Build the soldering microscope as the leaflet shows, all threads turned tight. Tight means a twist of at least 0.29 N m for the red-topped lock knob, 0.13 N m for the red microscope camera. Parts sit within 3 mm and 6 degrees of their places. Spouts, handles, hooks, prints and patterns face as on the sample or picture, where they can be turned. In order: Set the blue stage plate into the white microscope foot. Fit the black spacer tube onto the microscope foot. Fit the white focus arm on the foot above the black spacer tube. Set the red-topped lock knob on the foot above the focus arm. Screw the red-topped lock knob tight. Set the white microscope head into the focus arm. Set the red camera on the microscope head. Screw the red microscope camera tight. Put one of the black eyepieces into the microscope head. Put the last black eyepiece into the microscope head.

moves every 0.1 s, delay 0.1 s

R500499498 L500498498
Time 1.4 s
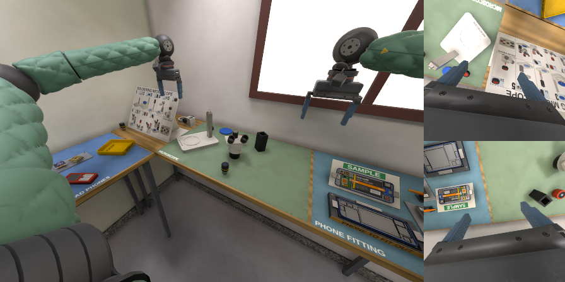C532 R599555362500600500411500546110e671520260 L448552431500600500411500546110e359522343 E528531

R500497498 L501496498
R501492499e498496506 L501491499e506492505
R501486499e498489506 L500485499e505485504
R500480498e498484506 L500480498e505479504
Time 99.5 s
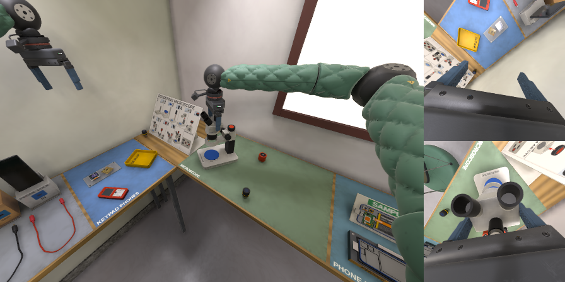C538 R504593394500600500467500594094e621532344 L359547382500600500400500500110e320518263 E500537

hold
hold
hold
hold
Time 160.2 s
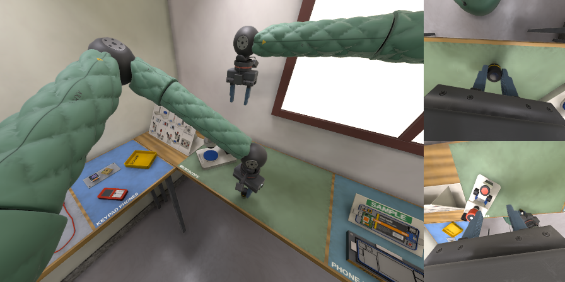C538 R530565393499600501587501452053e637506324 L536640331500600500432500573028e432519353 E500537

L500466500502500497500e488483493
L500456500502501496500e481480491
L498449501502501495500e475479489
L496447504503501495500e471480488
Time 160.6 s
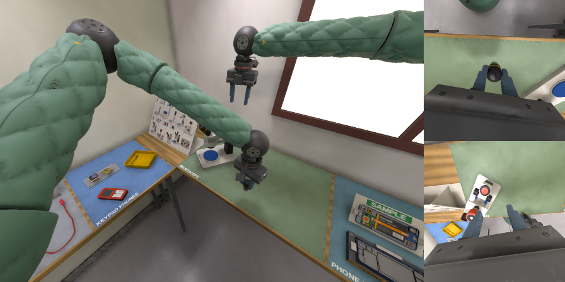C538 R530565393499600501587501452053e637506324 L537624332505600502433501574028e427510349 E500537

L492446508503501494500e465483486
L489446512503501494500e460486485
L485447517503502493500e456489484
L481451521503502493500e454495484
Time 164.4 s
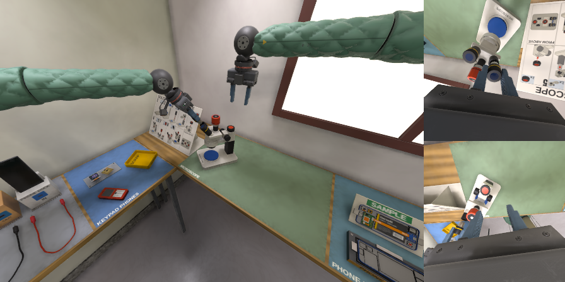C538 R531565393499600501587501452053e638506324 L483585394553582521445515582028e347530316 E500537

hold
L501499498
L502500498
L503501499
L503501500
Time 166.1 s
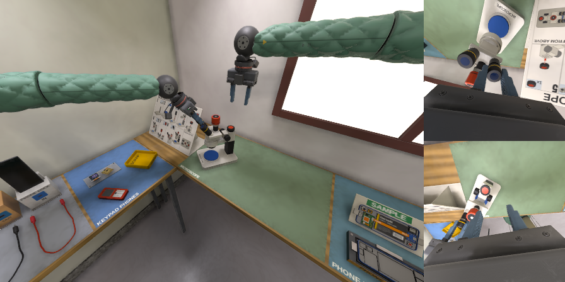C538 R531565393499600501587501452053e638506324 L487591396555582518449515585028e350532319 E500537

L503502500
L502501499
hold
hold
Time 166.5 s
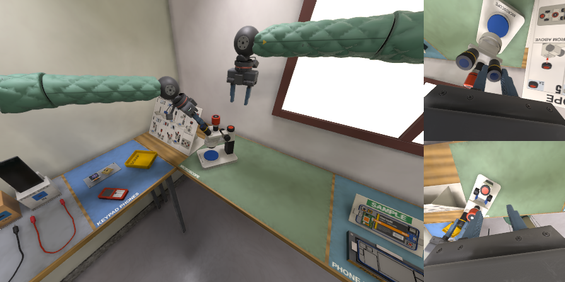C538 R531565393499600501587501452053e638506324 L488592396555582518450515586028e351533320 E500537

hold
L501499499
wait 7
L501498499500500500514
hold
hold
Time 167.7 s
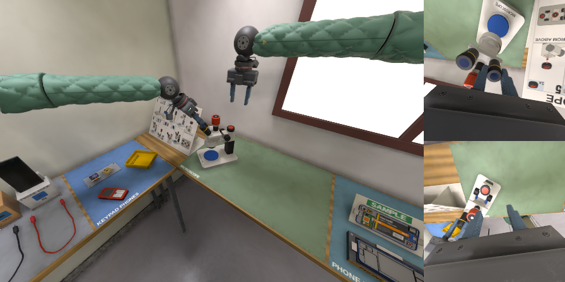C538 R531565393499600501587501452053e638506324 L488592396555582518450515586028e351533320 E500537

hold
L500499498
L500498498
L498495498
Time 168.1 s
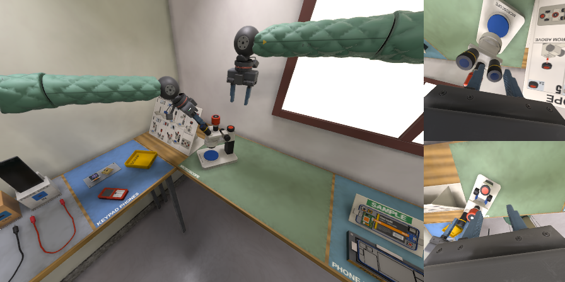C538 R531565393499600501587501452053e638506324 L488592396555582518450515586042e351533320 E500537

L494488496
L488481494
L482473493
L478468492e489495487
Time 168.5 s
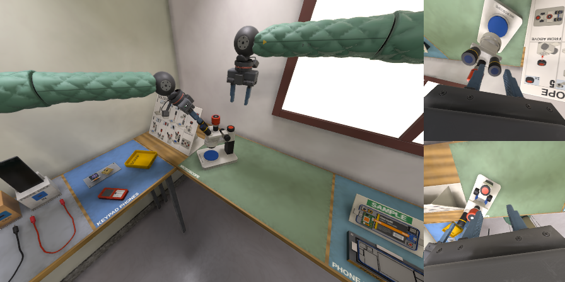C538 R531565393499600501587501452053e638506324 L484586395555582518451515586042e348532317 E500537

L477468492e489493486
L479471492
L485479494
L491487496
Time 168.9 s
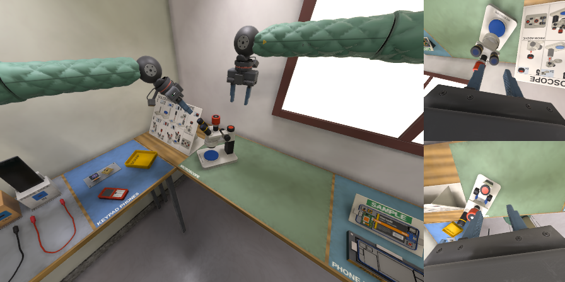C538 R531564393499600501587501452053e638506324 L474573392555581518450515586042e342529309 E500537

L496493497
L499495498
hold
hold
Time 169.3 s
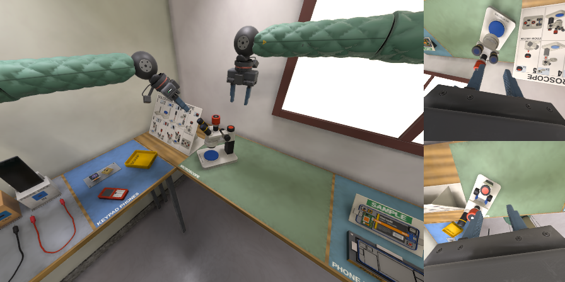C538 R531565393499600501587501452053e638506324 L472571391555582518450515586042e340529307 E500537

hold
hold
hold
L501499499
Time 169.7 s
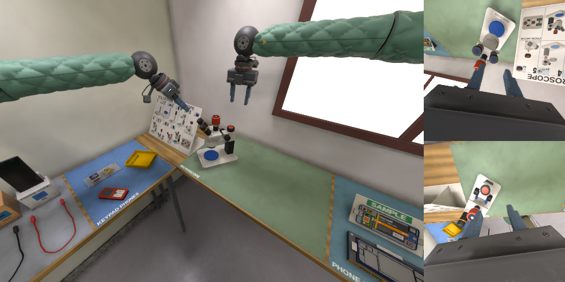C538 R531564393499600501587501452053e638506324 L472571391555582518450515586042e340529307 E500537

hold
hold
hold
hold
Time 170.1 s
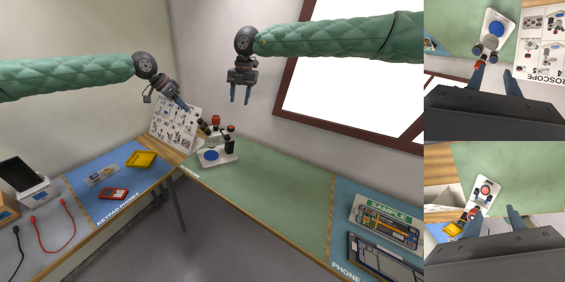C538 R531565393499600501587501452053e638506324 L472571391555582518450515586042e340529307 E500537

done
